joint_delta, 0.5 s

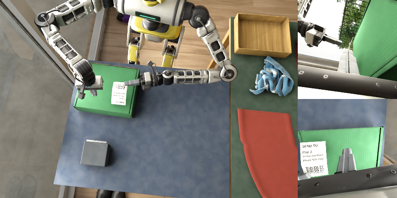R joints 95 42 -88 100 89 -87 41, 483 -159 173, 16 5 -99, 30 -95 -1, 0. L joints 44 47 -79 123 -57 -10 20, 385 -32 143, 42 -91 -1, -2 0 -100, 0. Torso joints 376. Base. Camera 748 191 1220, -28 -8 -96, -27 96 0

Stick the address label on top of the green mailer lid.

L492503457539510449461501 B500500500
